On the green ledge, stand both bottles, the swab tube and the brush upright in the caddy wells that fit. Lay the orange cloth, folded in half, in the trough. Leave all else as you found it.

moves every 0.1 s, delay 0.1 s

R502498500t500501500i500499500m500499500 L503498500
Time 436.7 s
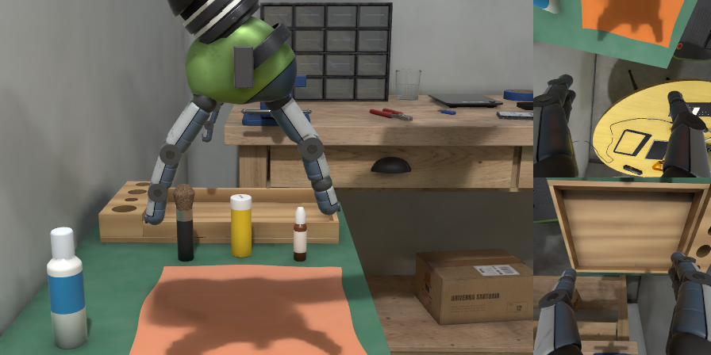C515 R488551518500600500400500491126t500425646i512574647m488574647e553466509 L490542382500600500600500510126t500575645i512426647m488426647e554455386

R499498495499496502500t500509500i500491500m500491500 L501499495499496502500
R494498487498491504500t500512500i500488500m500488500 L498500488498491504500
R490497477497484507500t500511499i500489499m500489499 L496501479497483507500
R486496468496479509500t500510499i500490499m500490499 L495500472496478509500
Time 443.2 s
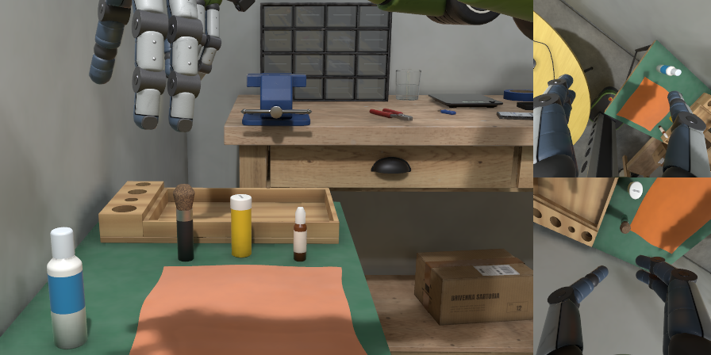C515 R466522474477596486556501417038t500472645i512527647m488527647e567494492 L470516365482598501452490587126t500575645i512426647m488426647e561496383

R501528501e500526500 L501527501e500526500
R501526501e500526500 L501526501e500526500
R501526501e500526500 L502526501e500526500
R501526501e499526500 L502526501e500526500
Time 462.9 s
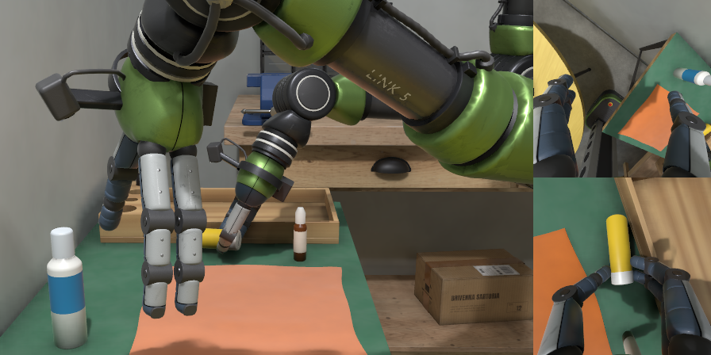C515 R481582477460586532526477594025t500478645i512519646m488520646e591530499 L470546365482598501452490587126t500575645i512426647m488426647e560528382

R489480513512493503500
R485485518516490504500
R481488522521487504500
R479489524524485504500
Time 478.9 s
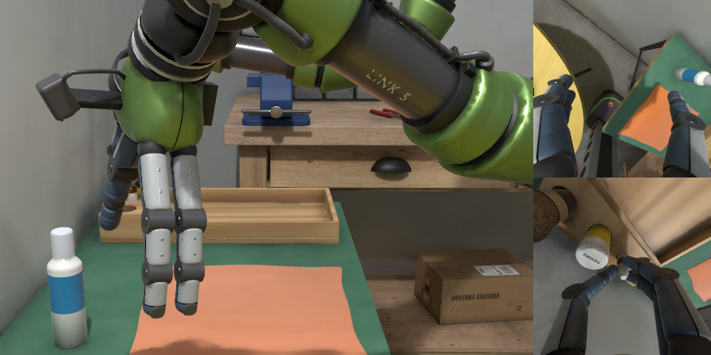C515 R439569509489597481581498441005t500487646i512509647m488510647e546517503 L470546365482598501452490587126t500575645i512426647m488426647e561528382

hold
R501501500t500503499i500497499m500497499
Rt500501500i500499500m500499500
R501501500t500499500i500501500m500501500
Rt500498500i500502500m500502500
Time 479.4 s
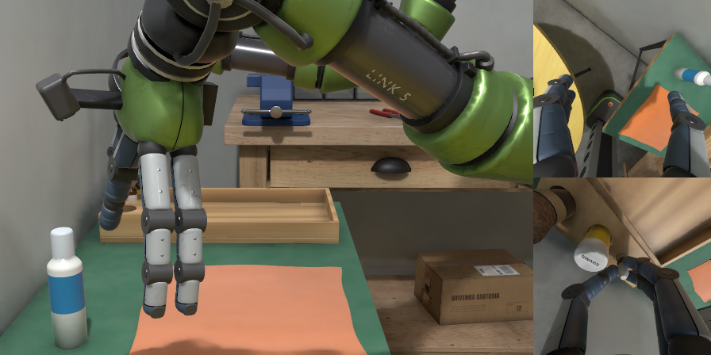C515 R439569509489597481581498441006t500487646i512510647m488510647e546517503 L470546365482598501452490587126t500575645i512426647m488426647e561528382

Rt500497500i500503500m500503500
Rt500496500i500505500m500505500
Rt500495499i500507499m500507499
Rt500498499i500505499m500505499
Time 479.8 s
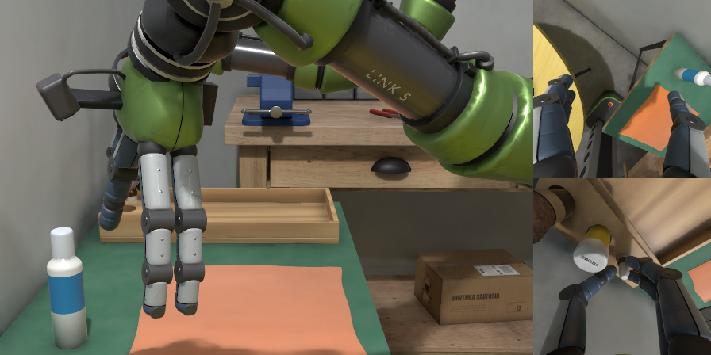C515 R439570509489597481581498441014t500483646i512514647m488514647e546517503 L470546365482598501452490587126t500575645i512426647m488426647e561528382

R501496501t500499500m500502500
R501489500
R501478498
R501464492
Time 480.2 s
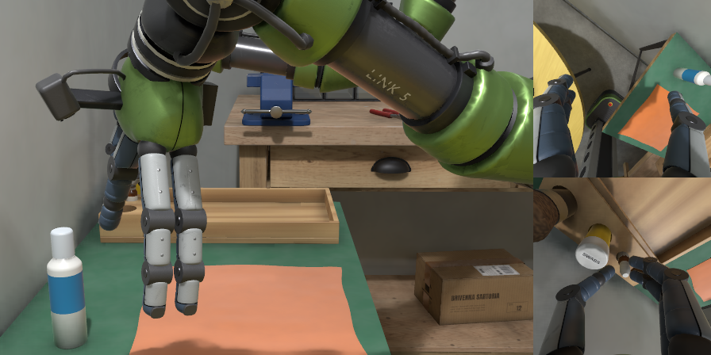C515 R439568509488597481581498441019t500481646i512518646m488518647e546517503 L470546365482598501452490587126t500575645i512426647m488426647e561528382

R501456482t500493500i500507500m500508500
R502456469500501500500t500488500i500512500m500512500
R502464454500502500500
R503476442500503500500
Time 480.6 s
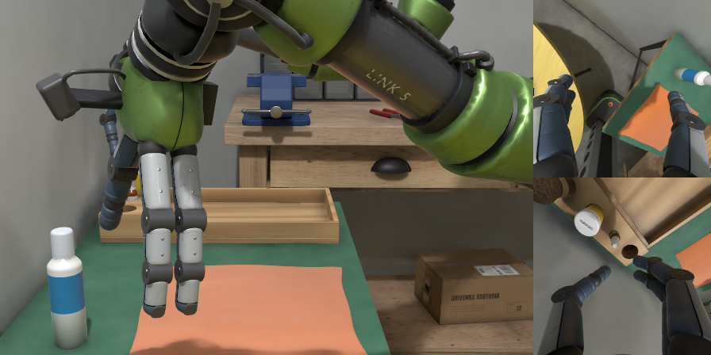C515 R439554502488597481580498441035t500473646i512525647m488525647e545517501 L470546365482598501452490587126t500575645i512426647m488426647e561528382

R503486434499504501500
R503493430499504501500
R503497429499504501500
R503498429
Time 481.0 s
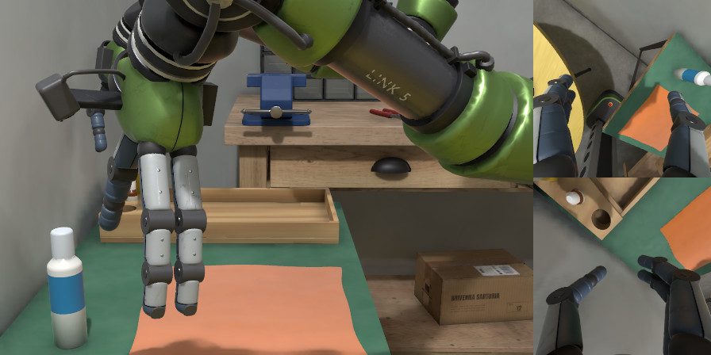C515 R439549479486597481578499437043t500469646i512530646m488529647e544516493 L470546365482598501452490587126t500575645i512426647m488426647e561528382

R502498429500503501500
R503498429500503501500
R503498429499504501500
R503498429499504501500
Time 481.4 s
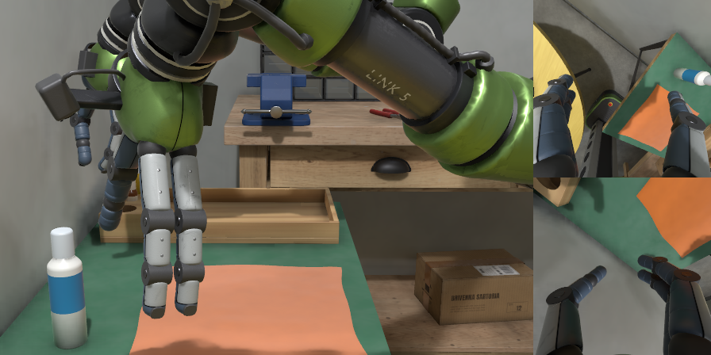C515 R440549454484597482575499434043t500469646i512530646m488529647e542513483 L470546365482598501452490587126t500575645i512426647m488426647e561528382

R503498430499504501500
R503498430500504501500
R503498432500504501500
R503500437500503501500
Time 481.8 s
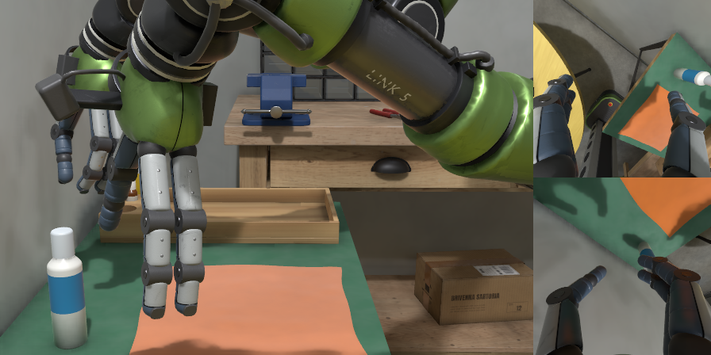C515 R440548429483597482572500430043t500469646i512530646m488529647e538507471 L470546365482598501452490587126t500575645i512426647m488426647e561528382

R503501448499503501500
R503502463
R502502477
R502502490
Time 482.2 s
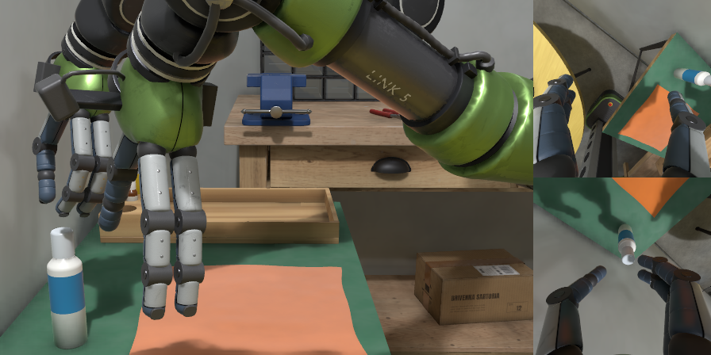C515 R441549412481597482569500428043t500469646i512530646m488529647e535498460 L470546365482598501452490587126t500575645i512426647m488426647e561528383

R501502497
R501502500
R501501501
hold
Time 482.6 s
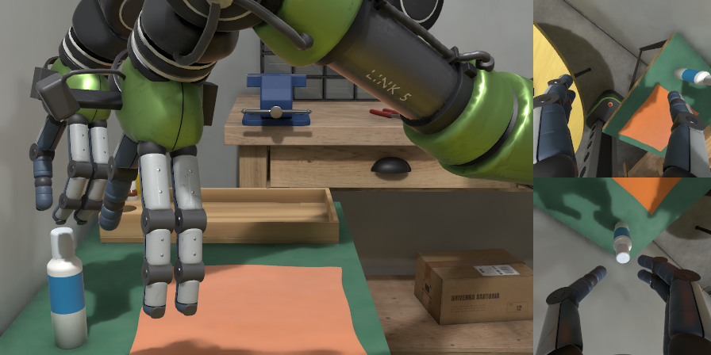C515 R441550410481597482569500428043t500469646i512530646m488529647e534497458 L470546365482598501452490587126t500575645i512426647m488426647e561528383

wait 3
R501499502
hold
R502499502
hold
hold
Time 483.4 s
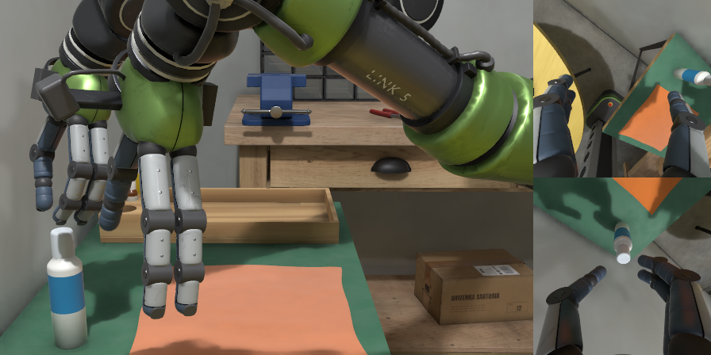C515 R441550410481597482569500428043t500469646i512530646m488529647e534497458 L470546365482598501452490587126t500575645i512426647m488426647e561528383

hold
R502507501
R502517501
R502530501
R501537501
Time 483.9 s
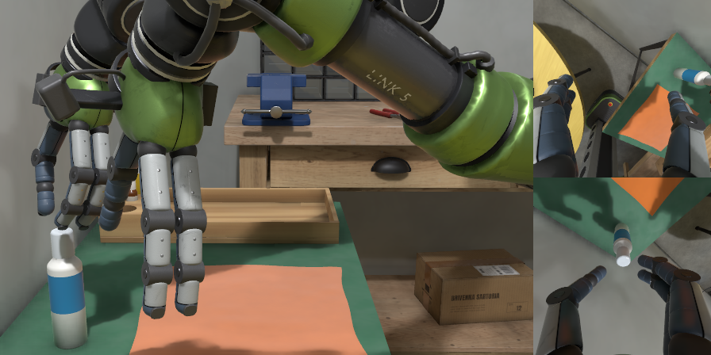C515 R441553411481597482569500428043t500469646i512530646m488529647e535497458 L470546365482598501452490587126t500575645i512426647m488426647e561528383

R501536501
R501529501t500505500i500496500m500495500
R502518501i500495500m500494500
R502510501t500505500m500494500
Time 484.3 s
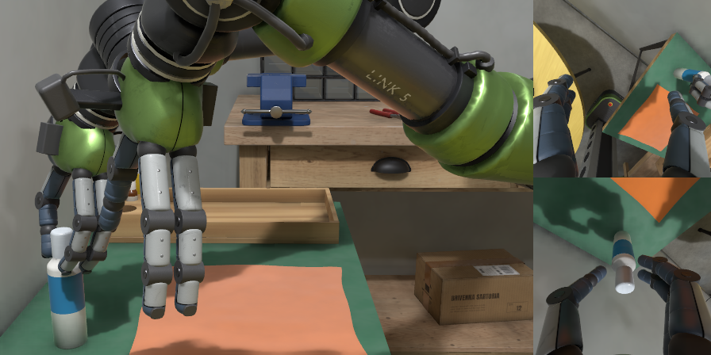C515 R441565410481597482569500428042t500470646i512529646m488529647e533495457 L470546365482598501452490587126t500575645i512426647m488426647e561528383

Rt500505500i500495500m500494500
Rt500505500i500495500m500494499
Rt500503500i500495500m500499499
Rt500503499i500499500m500497499
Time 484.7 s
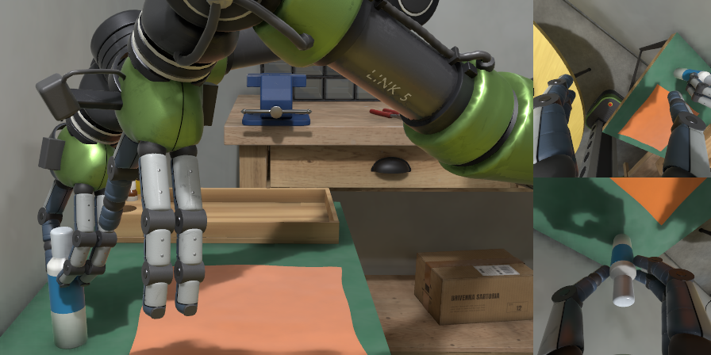C515 R441568410481597482569500428030t500476646i512523647m488523647e533495457 L470546365482598501452490587126t500575645i512426647m488426647e561528383

Rt500506498i500497499m500494499
Rt500510497i500494498m500491498
R501495503t500507498i500495498m500493498
R501489506
R501482517
R501479532500501500500
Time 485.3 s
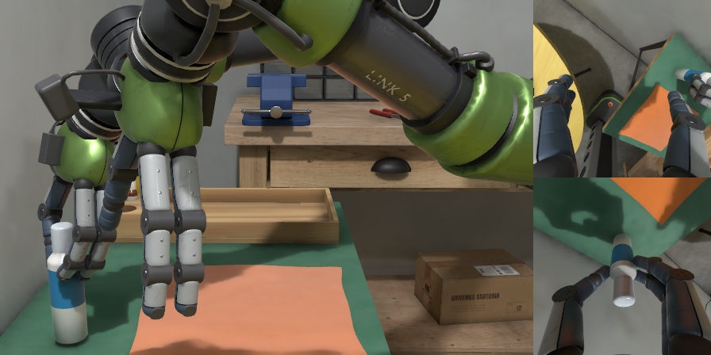C515 R441566411481597482569500428029t500477645i512523646m488522647e533496458 L470546365482598501452490587126t500575645i512426647m488426647e561528383

R500479548500503500500
R500482561500504500500t500508498i500494499m500492498
R499486568500504500500t500509497
R499489571500504500500i500493498m500491497
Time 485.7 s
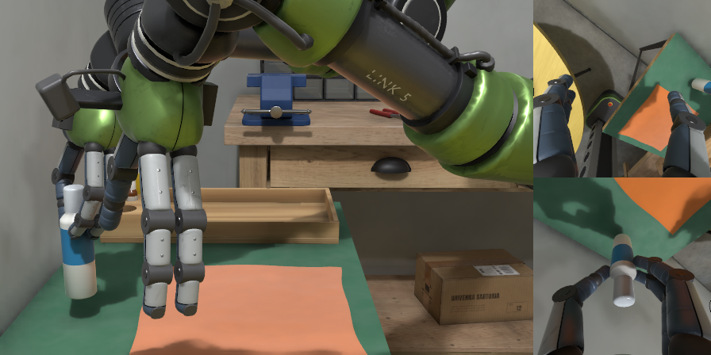C515 R441559428481597483567500426029t500477645i512523646m488522647e538505467 L470546365482598501452490587126t500575645i512426647m488426647e561528383

R499490572500504500500t500510497
R500490572500504500500t500509497
R500490572500505500500
R499490572500505500500
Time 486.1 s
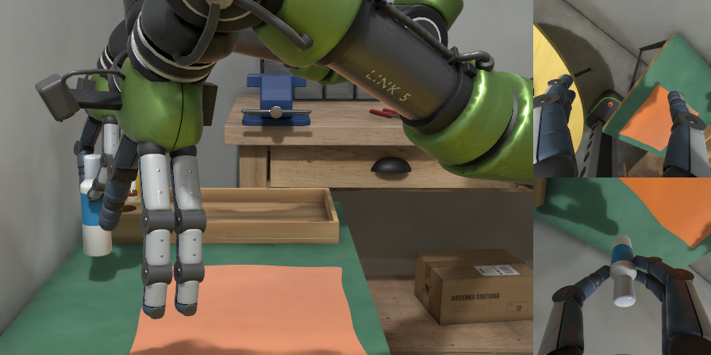C515 R440556453480596483564500423028t500477645i512523646m488522647e542512479 L470546365482598501452490587126t500575645i512426647m488426647e561528382

R499491572501505500500
R499491572501504500500
R500492569500504500500
R499493564500504500500
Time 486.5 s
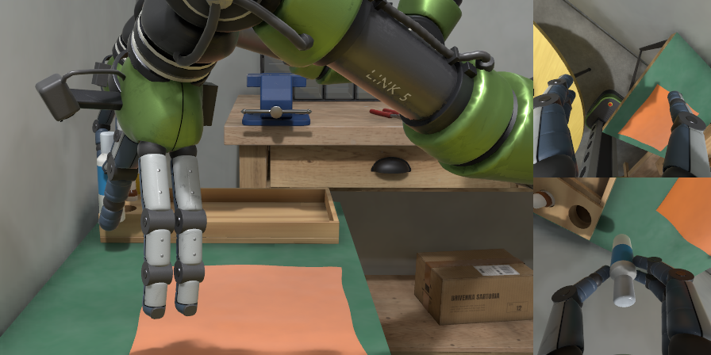C515 R439553477479597485559500419028t500477645i512523646m488522647e544516488 L470546365482598501452490587126t500575645i512426647m488426647e561528382

R500496552500504500500
R500498538
R501501523
R501502511
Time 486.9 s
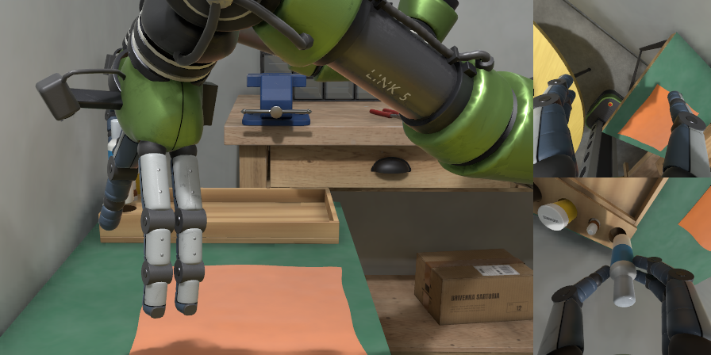C515 R439552494479597485556500417028t500477645i512523646m488522647e545517495 L470546365482598501452490587126t500575645i512426647m488426647e561528382

R501502504
R501502501
R501501500
hold
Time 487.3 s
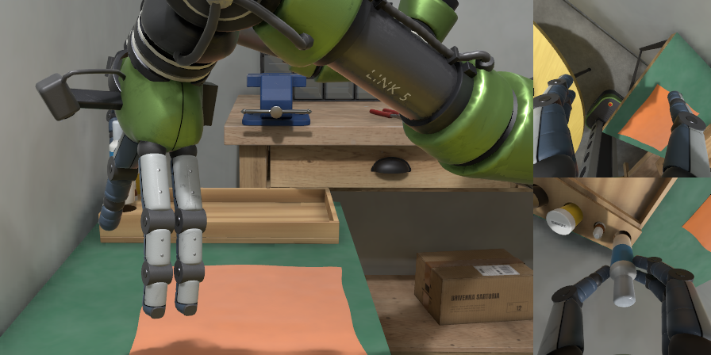C515 R438553496479597485556500417028t500477645i512523646m488522647e545517496 L470546365482598501452490587126t500575645i512426647m488426647e561528382

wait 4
R501499500
hold
hold
R502499499
R502500499
R502502500
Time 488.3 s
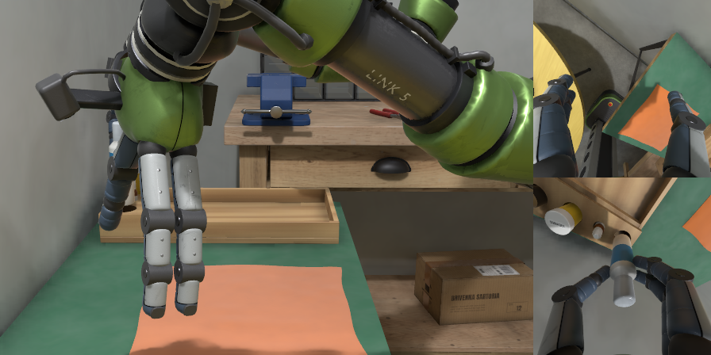C515 R438554496479597485556500417028t500477645i512523646m488522647e545517496 L470546365482598501452490587126t500575645i512426647m488426647e561528382

R502504501
R502507501
R501509500
R501513500
